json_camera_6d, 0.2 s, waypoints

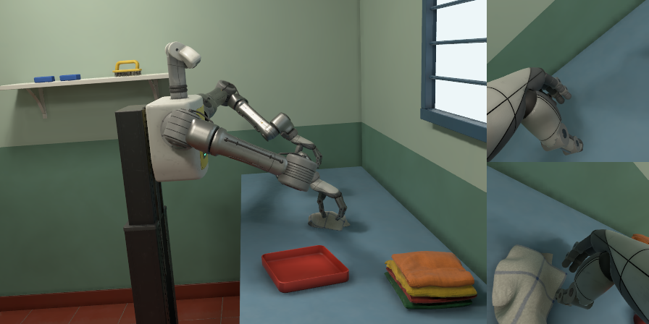R 340 203 1842, 8 97 22, 90 3 -44, 39, tips 14 23 134, 25 78 135, 7 79 135, -12 80 132. L 294 16 2196, 7 97 22, -100 6 6, 73, tips 11 -6 134, 25 -95 136, 7 -95 135, -11 -96 131. Base. Camera 1482, -7 -97 -22
{"right": {"position": [0.340, 0.203, 1.842], "rotation": [0.432, -0.235, 0.871, 0.898, 0.026, -0.439], "gripper": 0.039, "thumb": [0.014, 0.023, 0.134], "index": [0.025, 0.078, 0.135], "middle": [0.007, 0.079, 0.135], "ring": [-0.012, 0.080, 0.132]}, "left": {"position": [0.294, 0.016, 2.196], "rotation": [-0.045, 0.224, -0.974, -0.996, 0.061, 0.060], "gripper": 0.073, "thumb": [0.011, -0.006, 0.134], "index": [0.025, -0.095, 0.136], "middle": [0.007, -0.095, 0.135], "ring": [-0.011, -0.096, 0.131]}, "base": [0.000, 0.000, 0.000]}

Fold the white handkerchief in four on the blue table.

{"right": {"position": [0.342, 0.218, 1.846], "rotation": [0.479, -0.228, 0.848, 0.874, 0.026, -0.486], "gripper": 0.039, "thumb": [0.014, 0.023, 0.134], "index": [0.025, 0.079, 0.135], "middle": [0.007, 0.079, 0.135], "ring": [-0.012, 0.080, 0.132]}, "left": {"position": [0.294, 0.016, 2.196], "rotation": [-0.045, 0.223, -0.974, -0.996, 0.061, 0.060], "gripper": 0.073, "thumb": [0.011, -0.006, 0.134], "index": [0.025, -0.095, 0.136], "middle": [0.007, -0.096, 0.135], "ring": [-0.011, -0.096, 0.131]}, "base": [0.000, 0.000, 0.000]}
